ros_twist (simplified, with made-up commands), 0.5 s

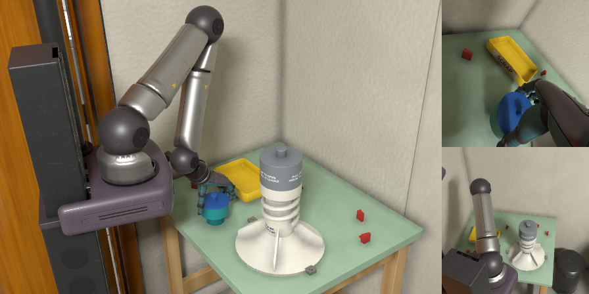R 299 155 704, 0 -1 -100, 85 53 0, 95, tips 15 -9 124, 21 100 126, 4 100 125, -13 96 122, -27 95 107. Base. Camera -4 -1044 1577, 24 84 -48, 96 -29 -4

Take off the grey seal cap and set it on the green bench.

twist: {linear: {x: 0.000, y: -0.001, z: 0.098}, angular: {x: 0.00, y: 0.00, z: 0.00}}
gripper: {position: 0.096}
thumb: {thumb_x: 0.002, thumb_y: -0.007, thumb_z: -0.004}
index: {index_x: 0.002, index_y: 0.013, index_z: -0.006}
middle: {middle_x: 0.000, middle_y: 0.005, middle_z: -0.004}
ring: {ring_x: 0.000, ring_y: 0.009, ring_z: -0.005}
little: {little_x: -0.002, little_y: 0.015, little_z: -0.009}
cmd_vel: {linear: {x: 0.000, y: 0.000}, angular: {z: 0.000}}
